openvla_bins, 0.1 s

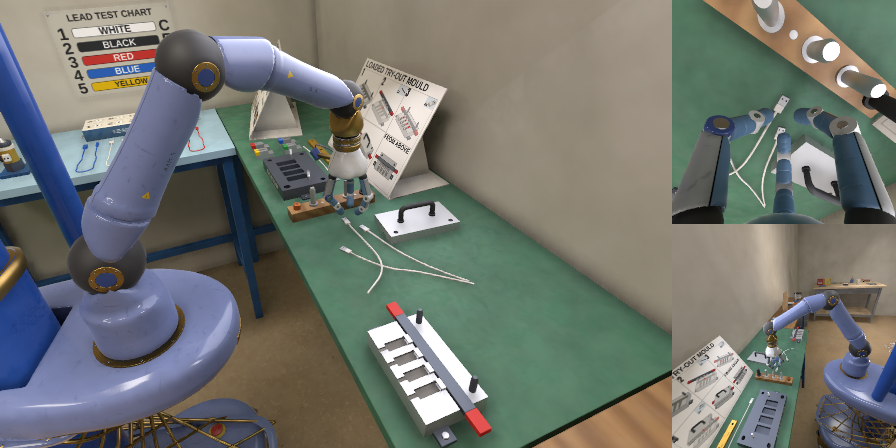R 32 -40 945, 5 83 55, 91 -27 32, 28, tips 0 -22 146, 19 11 146, -19 11 146. Base. Camera 532, -4 -83 -55

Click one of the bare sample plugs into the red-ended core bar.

128 132 131 128 128 127 51 128 128 128 128 128 128 128 128 128 128 128 128
